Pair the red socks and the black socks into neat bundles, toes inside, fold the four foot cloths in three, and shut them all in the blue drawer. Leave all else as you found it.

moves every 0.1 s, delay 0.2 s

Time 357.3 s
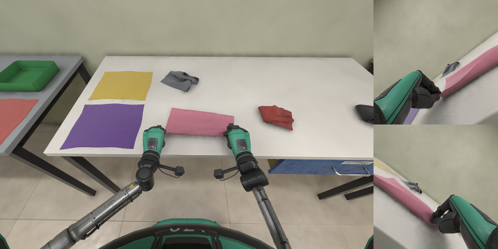C552 R542634341493571570492429570000t512556618i521546624m504567627r489558620l471563611e561602208 L475634340503571570496571429000t514454623i522449626m505454624r488453622l473451609e414599231 E500549

Rm500509499r499511501l502511499
Rr499511500l501510499
Rr500510500l500506499
Rr500507500
hold
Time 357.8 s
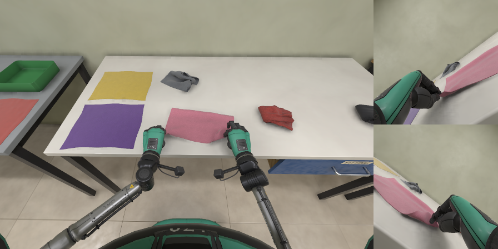C552 R542634341493571570492429570000t511562614i521542623m504580625r487576622l473581610e561602208 L475634340503571570496571429000t514454623i522449626m505454624r488453622l473451609e414599231 E500549

hold
hold
R500500497 L500499499t506467480i497523488m500508495
R500499494 L500498497t504478488i498513495m500501498r499495500l498495501
R500499492 L499498496t502502498i500497499m499489501r500490500l498489501
R500499492 L499498494t501519501i500487499m499478503r499481500l499482501
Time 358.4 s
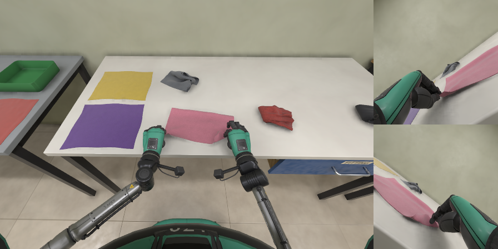C552 R542634340493571570492429570000t511564613i521542622m504580625r488581622l472583609e561601207 L475634340503571570496571429000t514453623i522449626m505453624r487452622l472450609e414599230 E500549

R500500492 L499499493t501523502i500484500m499481502r500486500
R500500493 L500499492t501522502i499484499m500488500r501491500l501493499
R500500493 L500499492t500508501i499493500r501495500l501495499
R501499493 L499499491t500501500i499499500
R501499493 L499499491
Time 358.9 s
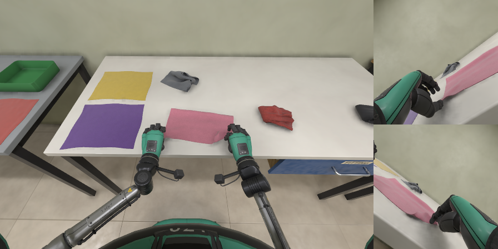C552 R542634336493571570492429570000t511564613i521542622m504580625r488581622l472583609e560600203 L475633336503571571496571429030t516476624i521430625m504432625r488433622l472432609e413598228 E500549

R500499493 L499498491t499500500i500501500
R500498493 L499498492
R500497493 L499498492t500499500
R501497493 L499497494
R501497494 L499497494
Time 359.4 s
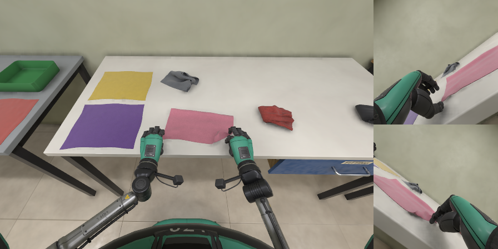C552 R543633332493571570492429570000t511564613i521542622m504580625r488581622l472583609e560599200 L475633332503571570496571429029t515475624i521432625m504432625r488431622l472429609e411597225 E500549

R500497495 L500497495
R500498496 L500497496
hold
hold
hold
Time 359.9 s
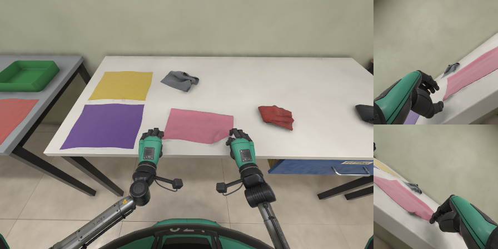C552 R543632330493571570492429570000t511564613i521542622m504580625r488581622l472583609e560597197 L474631329503571570496571429028t515475624i521432625m504432625r488431622l472429609e410596223 E500549

R500497500498498500500t502476509i500510501m500486500r500486500l499487501 L500497502499500500500t500506500i500494500m500494500r500494500l500494500
R499494500496497499500t502461511i502526503m500491500r500491500l500493500 L500494503497501500500t500509500i500491500m500491500r500491500l500491500
R499491500495496499500t500457510i502533504m500501500r500500499l501500499 L500492504495502500500
R499491499493495499500t503466505i501530503m500509500r500509500l501508499 L500491505494502501500
R498490499492493498500t503484501i499515500e557490518 L500490507493502501500
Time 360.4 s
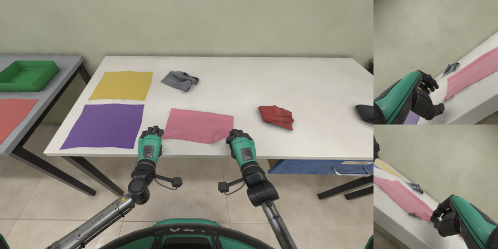C552 R542630330490575566488433574032t512525624i522569626m504574625r487575621l473578609e570597199 L474629331504574567495567426045t515483624i521423625m504423625r488423622l472421609e409595224 E500549

R498489500492493498500e558487524 L501490508493502501500
R497489501491493498500t502498500e555484529 L501490509492502501500
R497490501490492498500e550481533 L501492509491502501500
R496491501489491498500 L502492510491503500500
R496493501489491497500 L502493510491503500500
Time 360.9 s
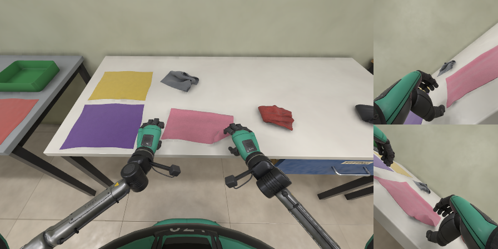C552 R541625329486584553477445580050t515515624i521579625m504579625r487580622l473582609e597590212 L475625334505582557491557418046t515483624i521423625m504423625r488422622l472420609e406594231 E500549

R496495501489490496500 L502495511491503501500
R495497501488490495500 L503497513490503502500
R494499502488490494500 L505499514489503502500
R493499504488489493500 L506499515489502501500
R493500504488489493500 L508500516490502501500
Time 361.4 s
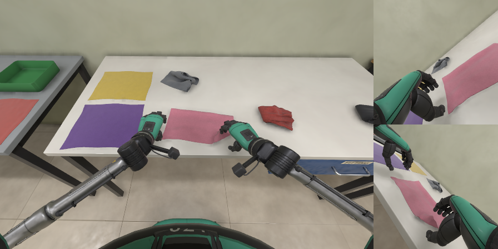C552 R538624329486594532459465584050t515515624i521579625m504579625r487580622l473582609e613578232 L476623340506591541486541410046t515483624i521423625m504423625r488422622l472420609e405592243 E500549

R492500504488489493500 L509501517490502502500
R491500504489489493500 L509502517490502502500
R490500505489489493500 L509502517490503502500
R491501504489489493500 L509502516490503502500
R491501504489490493500 L509503515490502501500
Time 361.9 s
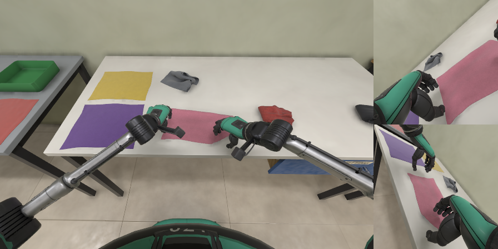C552 R534624331496599510440489579050t515515624i521579625m504579625r487580622l473582609e613575249 L480625348504597523481524405046t515483624i521423625m504423625r488422622l472420609e411591257 E500549

R493501503490491493500 L507504514491502501500e512494523
R494502503491491494500 L506504513492502502500e511493521
R495504503493493495500 L505506512493501502500
R496507502495495496500 L504509510495501501500
R497510501497496497500 L503511508496500500500
